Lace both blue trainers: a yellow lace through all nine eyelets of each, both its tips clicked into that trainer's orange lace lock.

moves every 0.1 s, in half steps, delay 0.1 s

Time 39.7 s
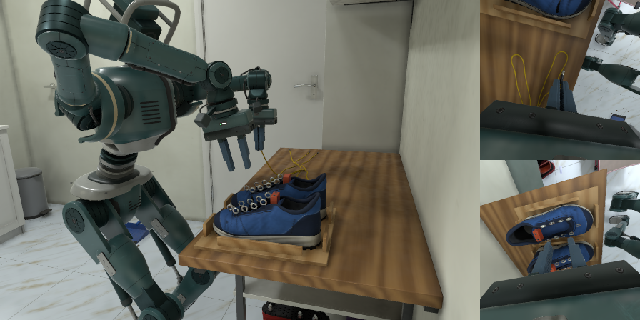C516 R499557455522597501408521532030e422481423 L512567535501600493406504533004e521517613

R498502500502500500500 L436488416478502500500
R496504500504500498485 L438490414476502498500
R490510501510498497500 L441496410476502498500e513498433
R484514501514496495500 L447502405476502500500
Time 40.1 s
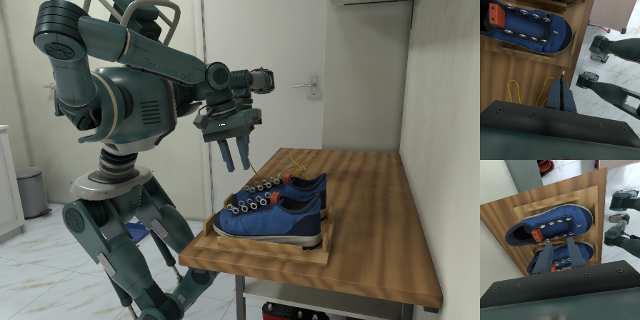C516 R498558455523597503408521533024e421481422 L501566520502598478406510534004e523518604

R474522502522494492500 L455510403476502500500
R470528502527492490500 L463516402476502498500
R466530502531492490500 L469520402476502498500
R466530502531492490500 L473522402476502498500
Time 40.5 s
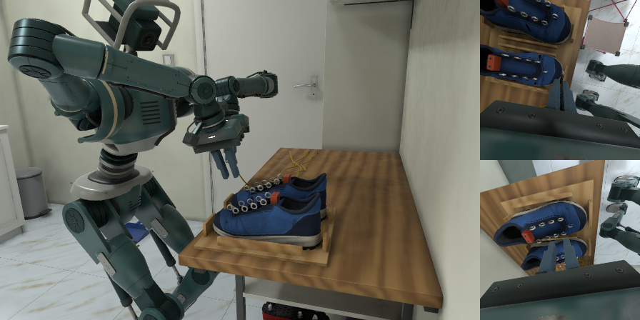C516 R493563456528594520408521532015e413489415 L492568499503593462407516533004e525520588

R475530510526494492500 L486522409480502499500
R487528517518496495500 L502520420486502499500
R500524526508498497500 L519518432
R506522530e525484506 L526518442
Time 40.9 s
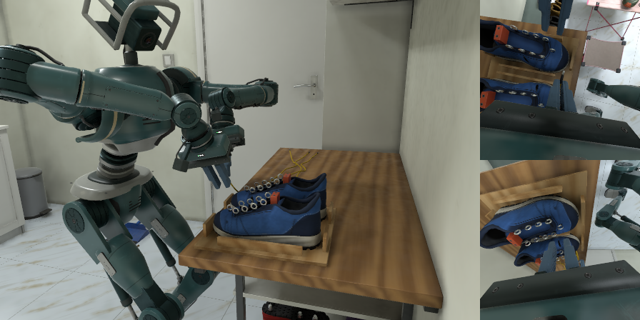C516 R489569458533587536408521532015e404499410 L489572481502587451408520532004e524526575

R506518526e531480510 L525514456
R505510518e521488507 L520510471
R503506510e512496503 L511504483
Re502500500 L504502494
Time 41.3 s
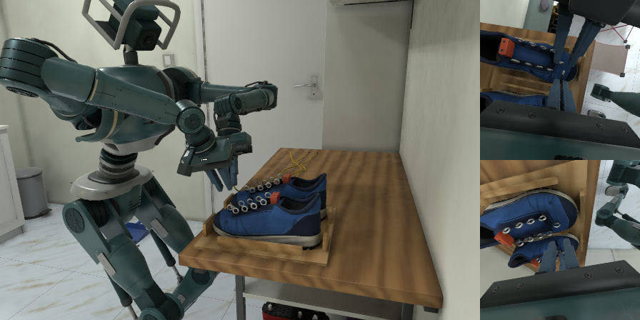C516 R490572463532587536408521532015e409497411 L494575473503587451408521532004e522528568

hold
hold
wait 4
R505504510502500500500
R509506519502500498500
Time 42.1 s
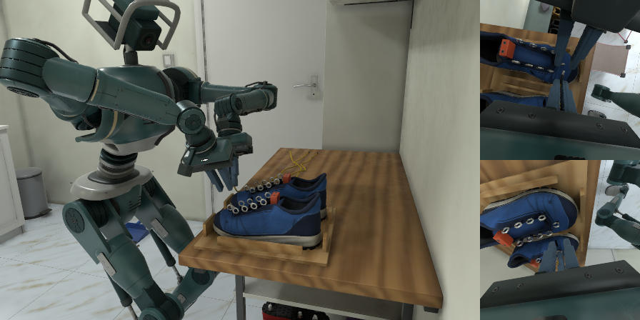C516 R490572463532587536408521532015e409497411 L494575472503587451408521532004e522528568

R510508521
R507506516
R505504508
hold
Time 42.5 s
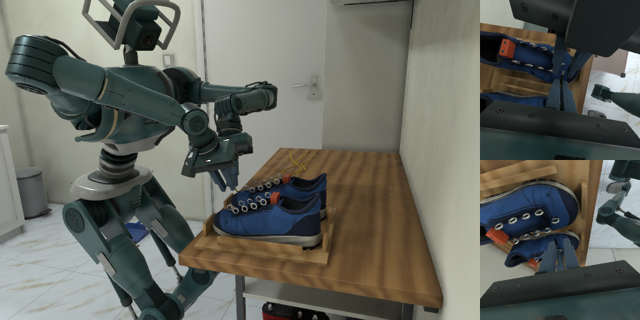C516 R492574467533587537408522532015e414495413 L494575472503587451408521532004e522528568

hold
hold
R498500500502500500485
hold
hold
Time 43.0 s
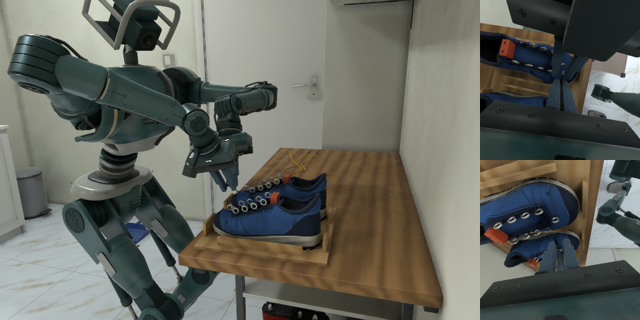C516 R492574467533587537408522532015e414496412 L494575472503587451408521532004e522528568

hold
hold
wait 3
L500500500500500500510
L500500500500500500506
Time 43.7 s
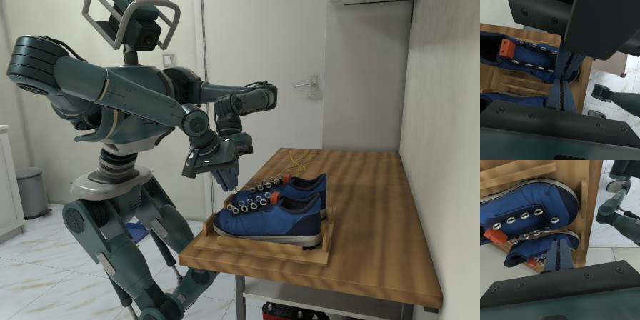C516 R492574467533586538408521532004e413496412 L494575472503587451408521532004e522528568

hold
hold
L502502506500500500509
R502500500500500498500 L507508514
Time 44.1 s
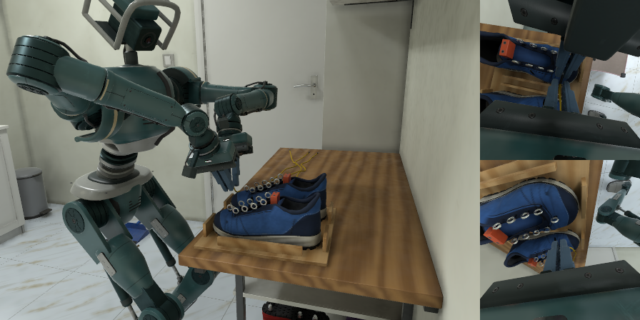C516 R492574467533586538408521532004e413496412 L494575472503587451408521532009e522528568

R502502500504498494500 L507510516502498502500
R502502500509496491500e488508495 L505504510
R502504500513494487500e483510493 L500500504504498500500
R502502500513492485500 L500498502504498500500
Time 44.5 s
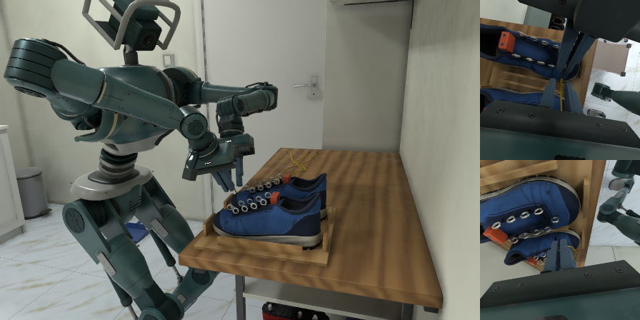C516 R492574467536584541408524532004e412497412 L495576475503588452407520531018e523528570

R500504502513492485500e479524489 L500498500504496502500
R502504502513492485500 L500498500504496502500
R504502502513492483500e479528489 L500500502504498502500
R502504500515492483500 L500500502504498500500
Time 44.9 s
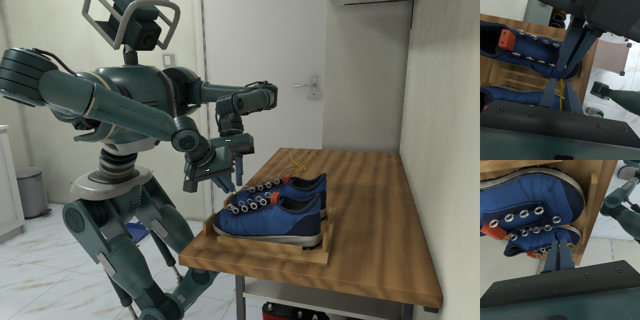C516 R493575468543574552410532529004e407503409 L495576475503589455406518530018e523527569

R502504500515492485500e479534489 L500498502504496500500
R500504500513492485500 L500498502504496502500
R502502500513494485500e483532493 L500500500504498502500
R502502500513494485500 L498500500504498502500
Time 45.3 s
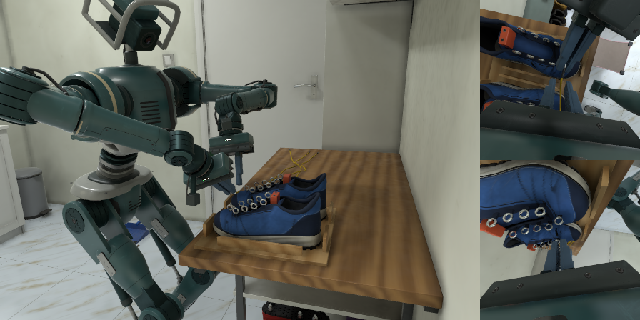C516 R493575468547564560412539527004e404509408 L495576476504590457406517528018e522527568

R500502500515492485500 L498498502504498500500
R500502502515490483500 L500498502504496500500
R500502502513492483500 L500498502504496502500
R500502502513492485500 L500500500504496502500
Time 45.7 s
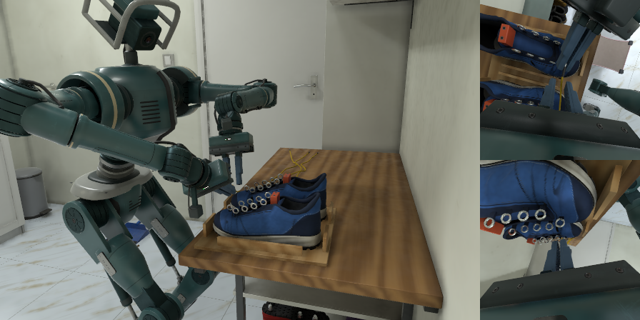C516 R494575468551550570416547527004e403513407 L495575476504592460405516527018e522526566

R500502502511492485500 L500498500504498500500
R500500500509494487500 L500500502504498500500
R500500500505496492500 L500500502
R500500500504498498500
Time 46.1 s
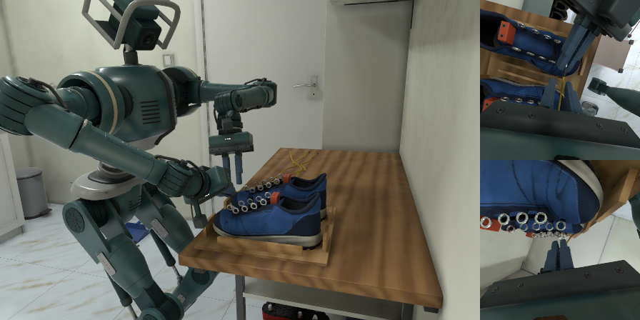C516 R494576468552540575420553527004e405512407 L495575476505593463404515525018e522525565

hold
hold
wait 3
L495502492
L491502485
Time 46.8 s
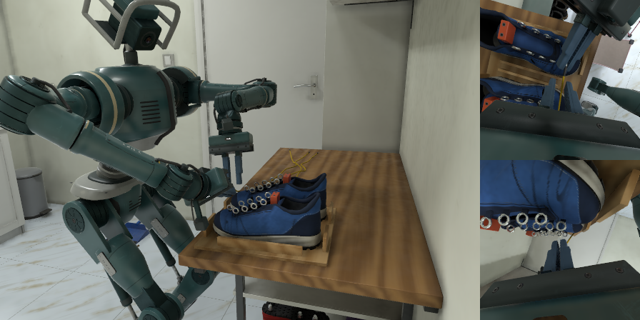C516 R494576468552539576420553527004e406512407 L495575476505593463404515525018e522525565

L491504483
L495502486
L497502492
hold
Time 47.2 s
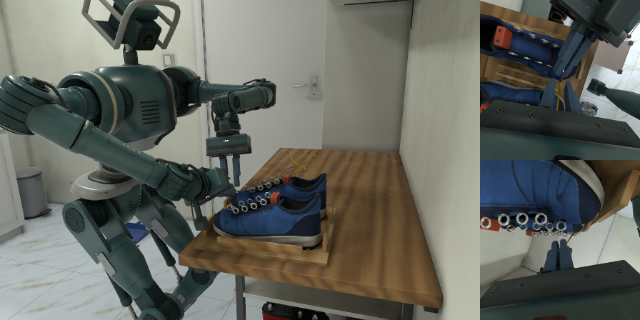C516 R494576468552539576420553527004e406512407 L493576473504593463404515525018e520525562

hold
hold
L500500500500500502482
hold
hold
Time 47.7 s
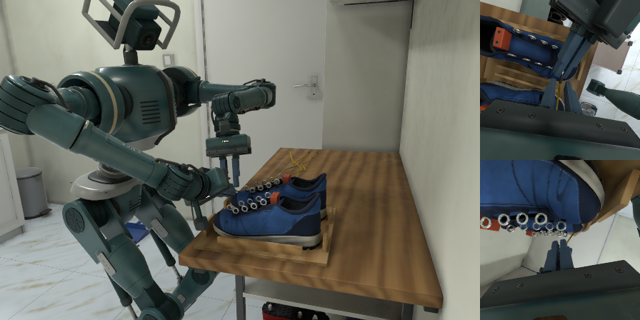C516 R494576468552539576420553527004e406512407 L493576473504593463404514525013e520525561

hold
hold
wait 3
R500500500500500500510
R500500500500500500506
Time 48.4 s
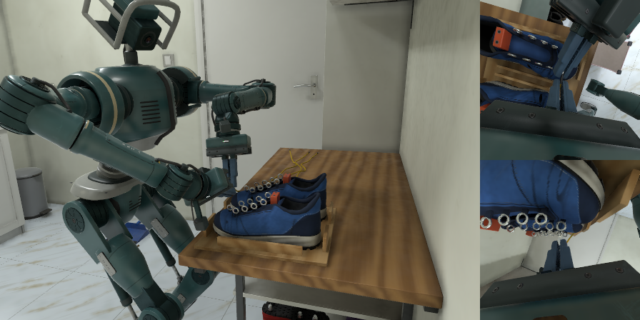C516 R494576468552539576420553527004e406512407 L493576473504593463404514525004e520526562

hold
hold
R500500498496502502512e506484504
R497502492491504509500 L500502498498502498500
